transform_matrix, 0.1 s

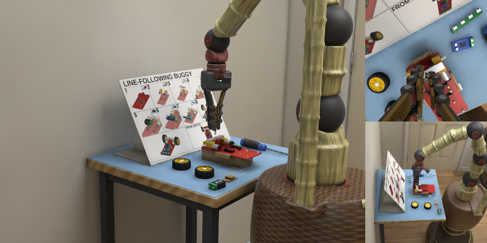R 440 -78 120, 0 1 -100, -47 -88 -1, 7. Camera -536 1262 534, 62 -75 -24, -77 -64 1
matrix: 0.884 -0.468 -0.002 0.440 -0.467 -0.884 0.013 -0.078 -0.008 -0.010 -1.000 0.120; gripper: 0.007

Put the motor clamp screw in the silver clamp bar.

matrix: 0.884 -0.468 0.002 0.439 -0.468 -0.884 0.009 -0.078 -0.003 -0.009 -1.000 0.116; gripper: 0.000
